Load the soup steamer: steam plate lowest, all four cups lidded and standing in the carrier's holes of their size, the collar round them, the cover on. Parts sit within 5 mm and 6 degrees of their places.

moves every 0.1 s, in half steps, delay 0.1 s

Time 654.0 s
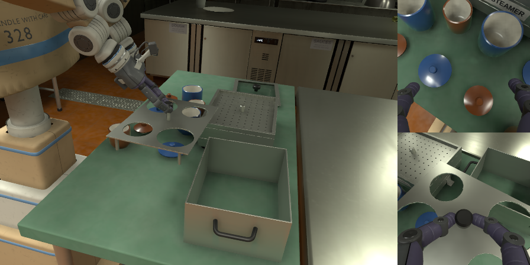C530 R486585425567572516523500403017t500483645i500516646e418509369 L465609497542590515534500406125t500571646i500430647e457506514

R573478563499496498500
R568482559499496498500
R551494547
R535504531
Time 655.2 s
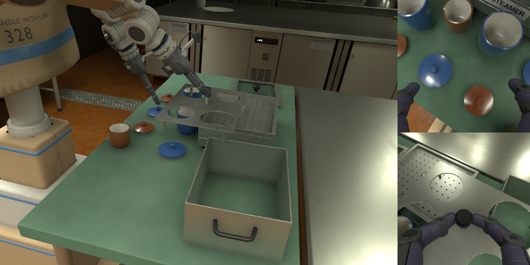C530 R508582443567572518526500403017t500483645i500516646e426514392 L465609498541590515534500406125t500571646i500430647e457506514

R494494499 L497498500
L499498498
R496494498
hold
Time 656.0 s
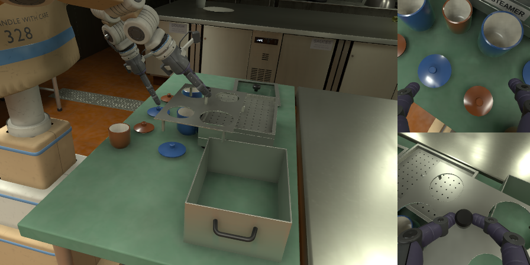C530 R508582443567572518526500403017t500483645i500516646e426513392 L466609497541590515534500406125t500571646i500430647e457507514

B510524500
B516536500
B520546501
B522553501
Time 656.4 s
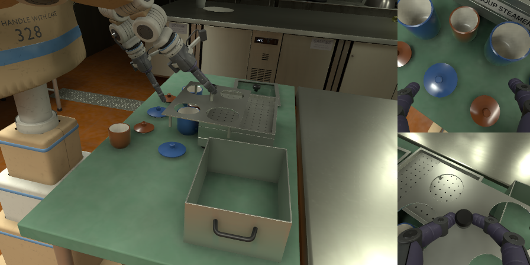C530 R514582451567572518526500403017t500483645i500516646e433514400 L472609505542590515534500406125t500571646i500430647e464507523

B523556501
B523556501
B522552501
B520546501
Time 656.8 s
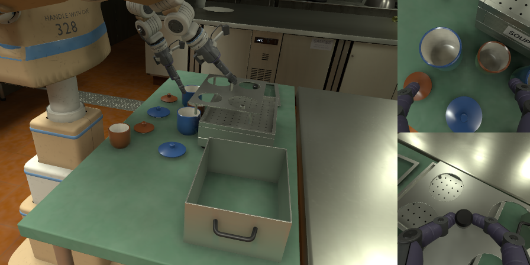C530 R530582472567572518526500403017t500483645i500516646e448513420 L487609526541590515534500406125t500571646i500430647e479507543

B515536501
B510525500
B505513500
hold
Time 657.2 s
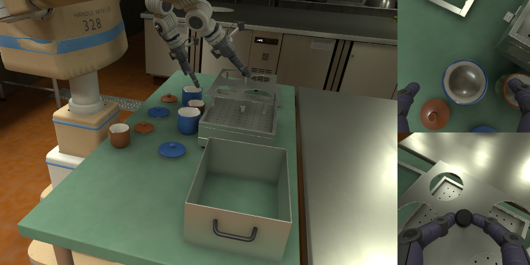C530 R542582487567572518526500403017t500483645i500516646e459513434 L499609541541590514534500406125t500571646i500430647e489506557

hold
hold
hold
hold
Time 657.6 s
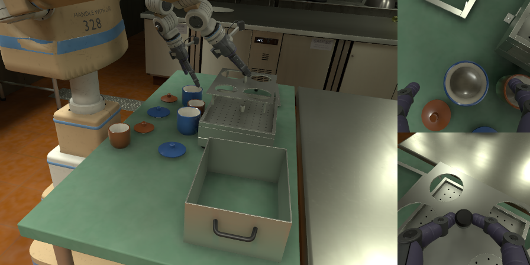C530 R541582487567572518526500403017t500483645i500516646e460513435 L498609541542590515534500406125t500571646i500430647e490506558

hold
hold
R498516497
R499538496
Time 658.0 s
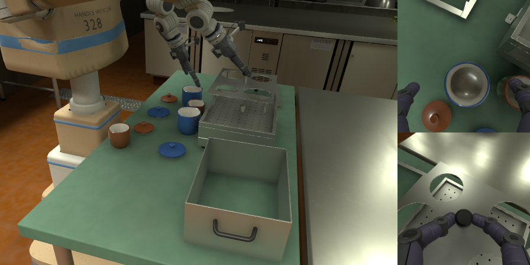C530 R542583487567572518526500403017t500483645i500516646e460515435 L499609541541590515534500406125t500571646i500430647e490507558

R499552496500498500500
R499556496
R498548497498500501500
R496530498
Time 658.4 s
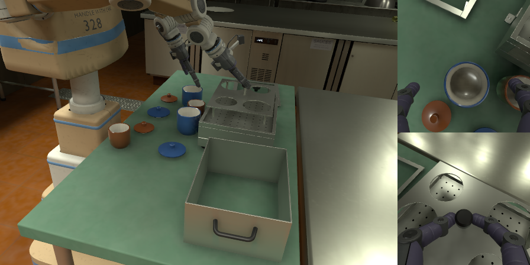C530 R542594486567572519527500404017t500483645i500516646e461521435 L499609541541590515534500406125t500571646i500430647e490507558

R497510500500500500500
hold
hold
R497498500t500521491i500471485 L499514498t500494500i500506500
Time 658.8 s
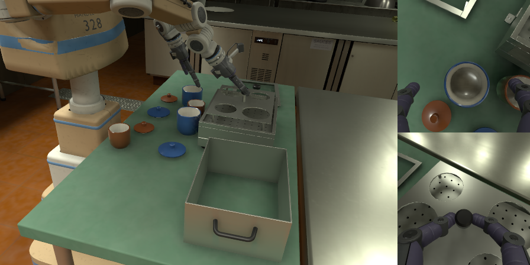C530 R542598486566573518527500404017t500483645i500516646e462523436 L499609541541590515534500406125t500571646i500430647e490506558

R497496500t500507497i500489496 L500534497t500488500i500512500
R497494500t500499500i500501500 L501546494t500489500i500512500
R496488498t500497500i500503500 L501550494t500492500i500511500
R492470496t500495500i500504500 L500540497t500495500i500511500
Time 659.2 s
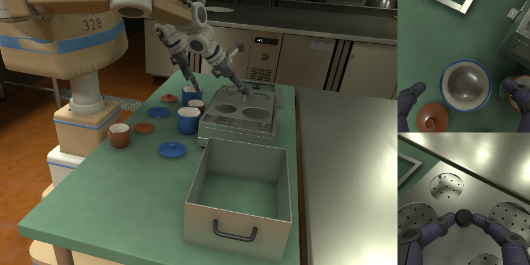C530 R542598486566573518527500404019t500482645i500518646e462523436 L499616541541590515534500406103t500560646i500440647e491513556

R482454489500502500500t500483500i500517500 L497528500t500496500i500511500
R453462470500510503500t500471500i500528500 L496512501500502500500t500495500i500511500
R426482452499520506500t500468500i500533500 L496500501t500493500i500504500
R417498447499528506500t500479500 Lt500492500i500499500
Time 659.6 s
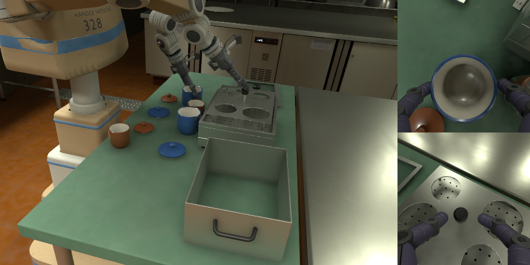C530 R538591483566573516524500403052t500464646i500533647e460517431 L499623540541590515534500406085t500554646i500452647e492519554

R419510450499534508500 Lt500491500
R425516455499538508500 Lt500494500i500517498
R431516459499538508500 L498496501t500485499i500537493
R437514467499536508500 L498486501t500476497i500550487
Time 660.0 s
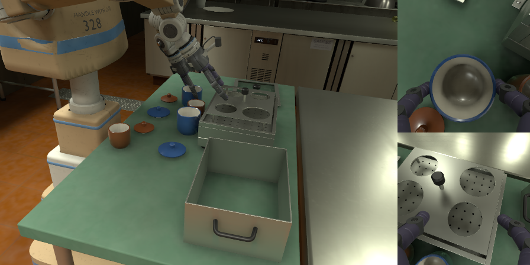C530 R521593471565576501500501400095t500444646i500555647e458514427 L499623540541590515533500406079t500547646i500451647e492519554

R440514469499536508500e503484535 L498472501t500472496i500544488
R442514471501538509500e500472544 L497448500500502500500t500467494i500545486
R441514473501538509500e498470548 L499422498500504500500
R444514477501538509500e496472550 L504406495500508500500
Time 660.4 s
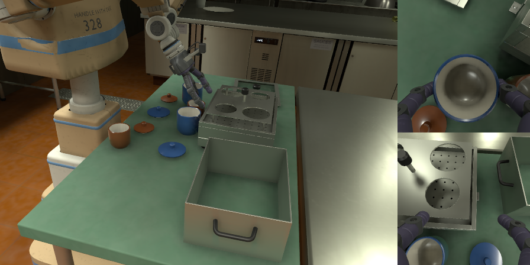C530 R506597463558580483470501405096t500444646i500556647e458508435 L499615540541590514532500405076t500549646i500457646e491510557

R448512479501538509500e495476548 L512398486500514500500
R451512481501536509500e495484541 L529404472500516500500t500469495i500544487
R450512482502536506500e498494528 L545414457500518500500
R451512484503536508500e499498523 L559436442500520500500t500470496i500543488
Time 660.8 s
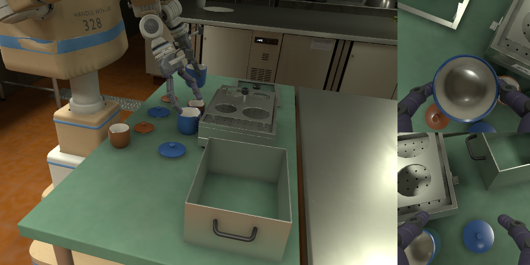C530 R497600459548583471448501414096t500444646i500556647e458505442 L503597537542590510524500403076t500549646i500457646e488497564

R452512485505538506500e498496521 L569456432500520500500
R452512488505538506500e500500517 L576476428500520497500
R453512490505536506500e503506508 L576490430499518498500
R454512494506534505500e500504507 L574494432499516498500
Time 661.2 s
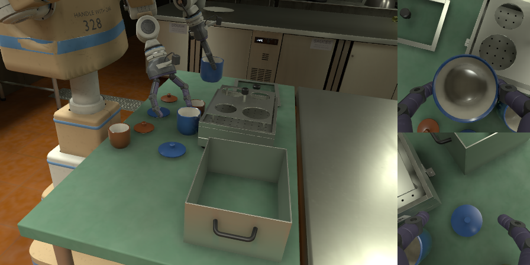C530 R486603456535586462426500432096t500444646i500556647e457504447 L518587523543590505509501400076t500549646i500457646e486495564

R452512495505536504500e500500510 L571498434499514498500
R455510496505536504500e502506503 L551508448
R454512498506536505500e505512496 L534514465499504496500
R453514500508536504500 L514510482
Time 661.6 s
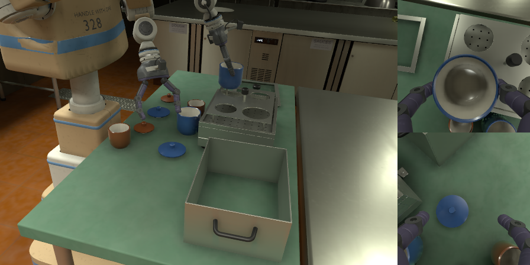C530 R476606454522588459411501455096t500444646i500556647e457504449 L533588509542591501500500400076t500549646i500457646e486501554

R451512504507536503500
R452512505507534503500
R450514506507534503500 L497498502
R447516509507536503500
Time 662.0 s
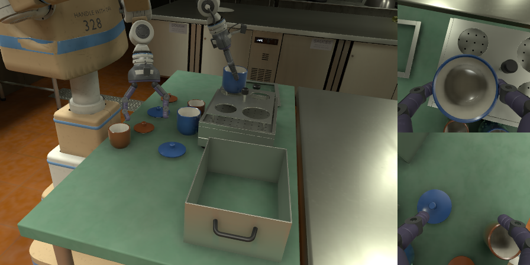C530 R465609455508591460402500480096t500444646i500556647e459508447 L535589507544590500499500400076t500549646i500457646e486503552

R445516510507536500500
R441518513507536500500
R440520516507532500500
R445520516506522501500
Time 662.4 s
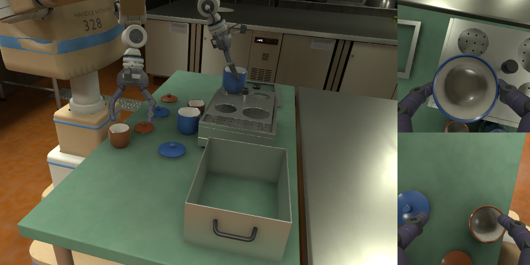C530 R453614457498593464400501507096t500444646i500556647e460512445 L536590507544590500499500400076t500549646i500457646e486503552

R453520514503510500500
R473512510
hold
hold
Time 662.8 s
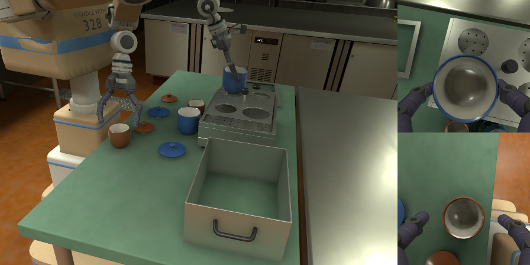C530 R444618460494594466402500518096t500444646i500556647e461518447 L535590507544590500499500400076t500549646i500457646e486503552

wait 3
R498498501
hold
hold
L498506504
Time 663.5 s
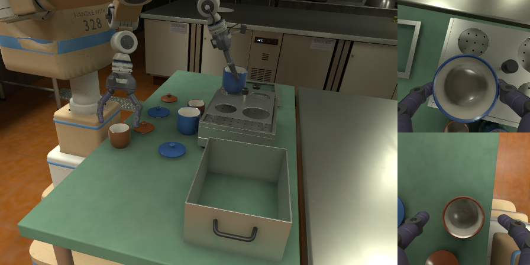C530 R444618460494594467402500518096t500444646i500556647e461518447 L535590507544590500499500400076t500549646i500457646e486503552

L499518506501500502500
L498524504
L497524500
L497524500
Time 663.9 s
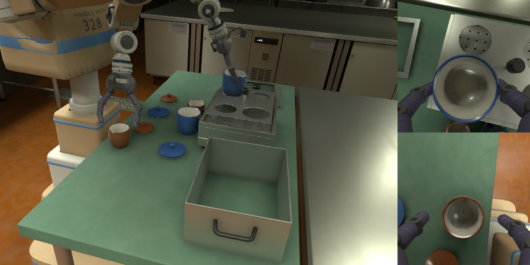C530 R444618460494594467402500518096t500444646i500556647e461518447 L536594507543590500499501400076t500549646i500457646e488506551

L497522500
L498520501500500500500
L497520502
L496510501
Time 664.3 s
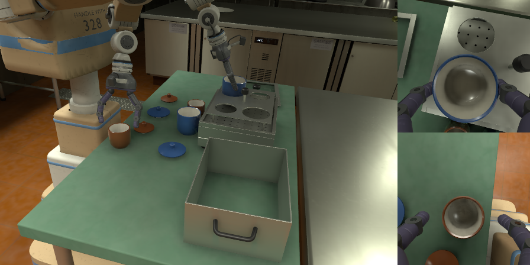C530 R444618460494594467402500518096t500444646i500556647e461518447 L536600507543590501499501400076t500549646i500457646e488510551

hold
hold
hold
R498516501t500515500i500488500 Lt500485499i500523497
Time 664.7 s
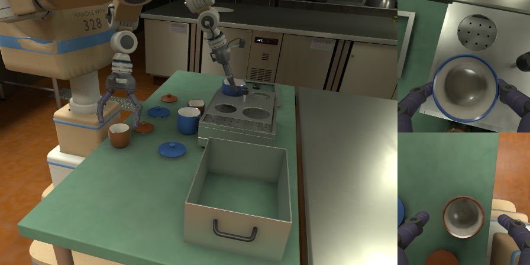C530 R444618460494594467402500518096t500444646i500556647e461518447 L536601507543590500499501400076t500549646i500457646e489510551

R498530501 L497496500t500501500i500500501
R497532500t500511500i500488500e503524508 L497494500t500502500i500498500
R497526500i500488500 L496490501t500504500i500497500
R498514501t500501500i500488500 L488474504t500509500i500489499
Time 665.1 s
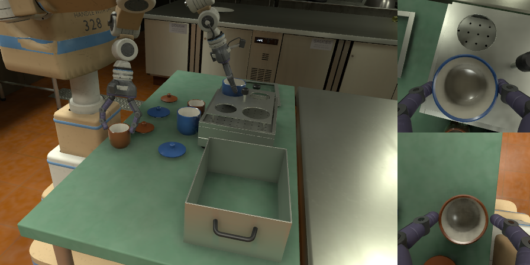C530 R444624460494594466402500518070t500458646i500544647e462522448 L536601507543590500499501400081t500551646i500454647e489510551

Rt500503500i500495500 L475462506500502500500t500514500i500483499
Ri500501500 L442472512500512500500t500508500i500487500
Rt500510499i500485498 L412490519500524500500i500494500e499464536
Rt500521496i500468492 L405502522500530500500t500499500
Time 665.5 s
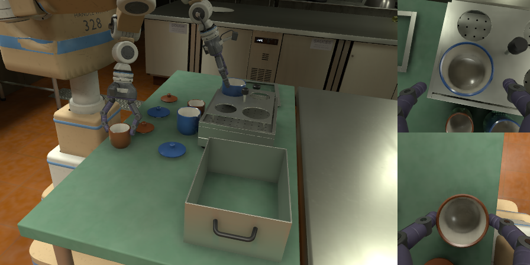C530 R444626460494594467402500518064t500458646i500539647e462524449 L527596509543590497493501400107t500563646i500439647e488504555

R497496500t500529492i500456484 L411510520500534500500t500499500
R497486500 L421528518500538500500
R500472500t500531491i500456483 L435548515501538502500
R508450501500494500500 L454570511500536503500
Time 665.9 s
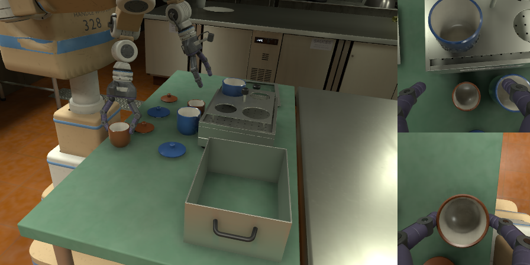C530 R444624460494594467402500518060t500460646i500537647e462523448 L509600513542590485466500406106t500562646i500439647e489500561

R517432503500486500500t500530492 L472578506498530501500
R531428505498476501500e482428499 L485570503500520500500
R542432507498468501500e474420509 L494552502
R547444508500464500500e475434506 L498528501
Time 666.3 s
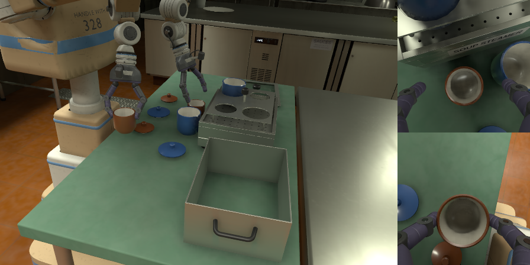C530 R450610461498594466400500504060t500461646i500537647e460511447 L504616514538590478449500414106t500562646i500439647e493512563

R550456508500464500500
R553464508500464500500 L497498500
R550470508500464500500
R549472506500462497500
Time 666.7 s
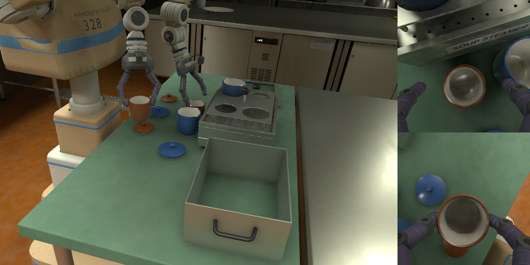C530 R462602463507594467403499476060t500461646i500537647e455500448 L504619514538590478449500414106t500562646i500439647e494515563

R549476506500464497500
R549478506500464500500 L497496500
R547480508500464500500
R547480508500462497500
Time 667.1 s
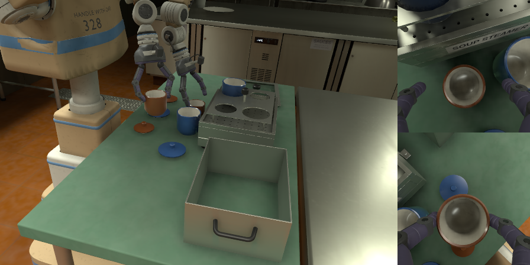C530 R473597465516594470413499451060t500461646i500537647e453496447 L504619514538590478449500414106t500562646i500439647e494515563

R546482506500464497500
R548484505500464500500
R551484505500464500500
R549484506502464499500
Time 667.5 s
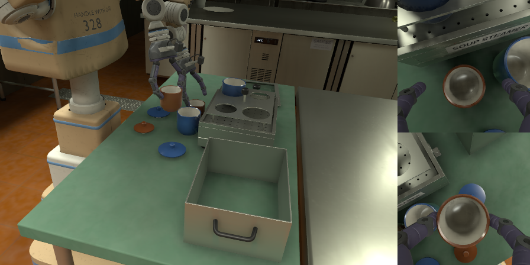C530 R485594466524594476430499428060t500461646i500537647e452494445 L504618514538590478449500414106t500562646i500439647e494515563

R549484506500464497500
R549484506499464498500
R552484507500462500500
R556484506502462499500
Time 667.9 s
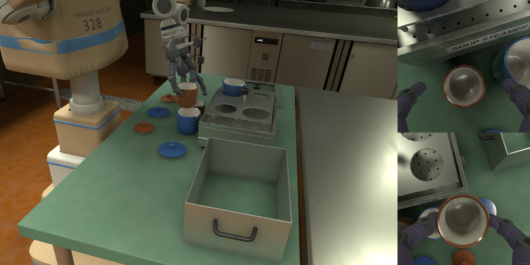C530 R497591468530594483452499412060t500461646i500537647e452493443 L504618514538590478449500414106t500562646i500439647e494515563

R557484508502462499500
R560484508500464500500
R566484509500464497500
R571490510500464497500e518532504
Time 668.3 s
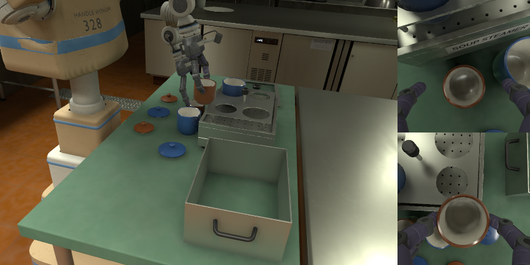C530 R511588470533594493479500402060t500461646i500537647e453495441 L504618514538590478449500414106t500562646i500439647e494515563

R571498510499466498500e526550508
R557514508500478500500e527556513
R536528506502490499500e522552514 Le503508508
R517520503e513534508
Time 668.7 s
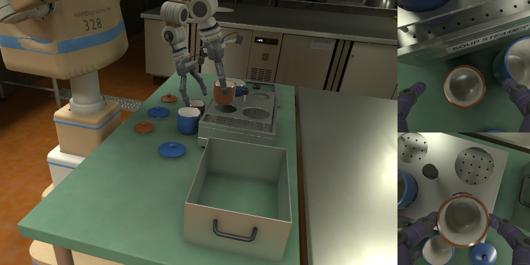C530 R525590472533594499499500400060t500461646i500537647e457503443 L504618514538590478449500414106t500562646i500439647e494515563

hold
R496496501
hold
hold
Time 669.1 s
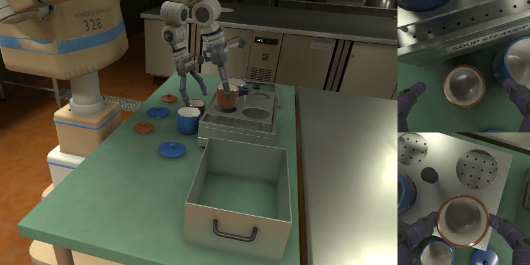C530 R527592472534594500499500400060t500461646i500537647e458507444 L504618514538590478449500414106t500562646i500439647e495516563

hold
R496508498 Lt500495500i500505500
R498520497499500498500
R499524498
R497524500 Lt500495501i500510501
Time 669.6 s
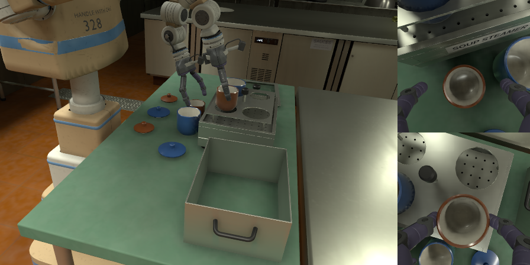C530 R527595472534594500499500400060t500461646i500537647e459508444 L504618514538590478449500414099t500558646i500442647e495516563

R496524498e510530500 Lt500499500i500501500
R496524498e509532496 Lt500496501i500510501
R496522501 Lt500502500i500497500
R496518501
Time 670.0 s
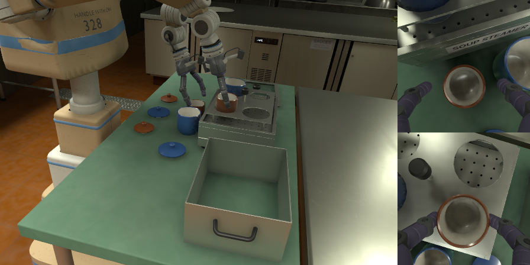C530 R527601472534594500499500400060t500461646i500537647e460514443 L504618514538590478449500414090t500555646i500448647e495516563

R497510500 Li500494499
Li500497499
hold
hold
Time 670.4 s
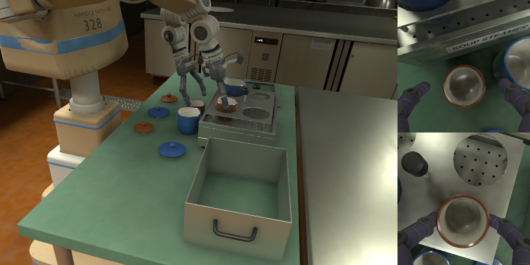C530 R527604472535594499499500400060t500461646i500537647e461516443 L504618514538590478449500414096t500556646i500444647e495516563

Rt500516498i500476495 L497514500t500487500i500512500e506524505
Rt500499500i500499500 L497530500e511548512
R497494500t500498500i500502500 L500530500i500512500
R494490499t500496500i500504500 L498524501t500496499i500512500
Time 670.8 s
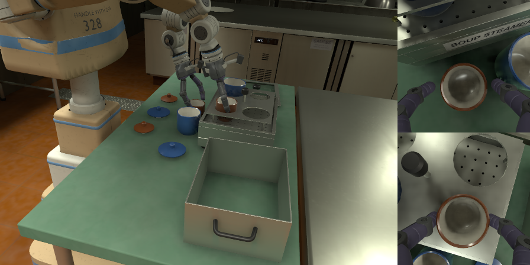C530 R527604472535594499499500400063t500459646i500538647e461516443 L504623514537590478449500414075t500545647i500454647e496521564

R488478497t500491500i500511500 L497512500i500512500
R475468496t500485500i500516500 Lt500496500i500505500
R444478491t500491500i500512500 Lt500493500i500499500
R413496486i500505500 Lt500490499i500515497
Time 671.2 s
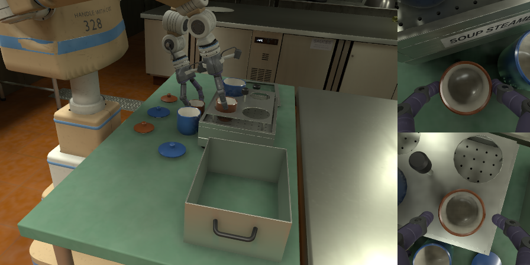C530 R523599471535594500499500400087t500447646i500551647e460512441 L504626514538590478449500414064t500543646i500462647e496525564

R402506484t500501500 Lt500480496i500532491
R399510484 L497496500t500473493i500546483
R401510486 L498486501t500472493i500543484
R409512487 L498472501t500470492i500544484
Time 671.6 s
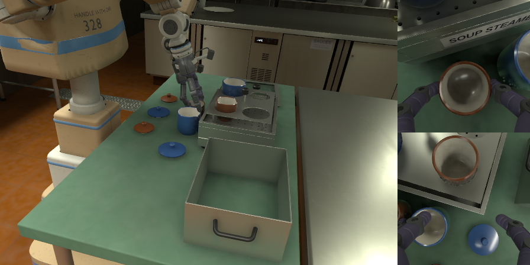C530 R503601468535593500500500400090t500446646i500553647e457507429 L504626514538590478449500414060t500540646i500464646e496525564

R429512490 L497448500
R453510492 L497428500
R475506496 L497410500
L500400500
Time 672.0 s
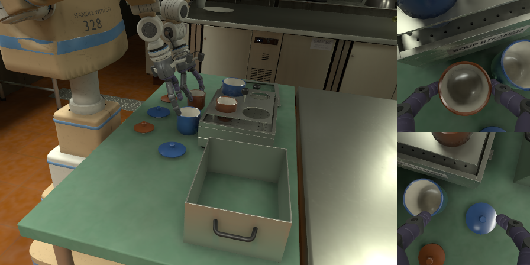C530 R489604466535594500500500400090t500446646i500553647e455506424 L504613514538590478449500414060t500540646i500463646e495516566

L503394500
R497498502498500501500 L509394499
L523400494e474438529
L537406490e477450526
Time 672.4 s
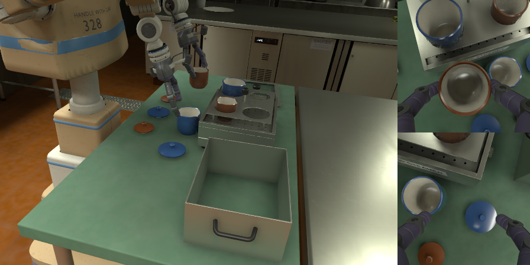C530 R489604466534594499499499400090t500446646i500553647e455506425 L507588513538590478449500414060t500540646i500463646e489497573

L558422485e486472518
L578436481e492488506
L586460479e502504489
L594476479e507516475
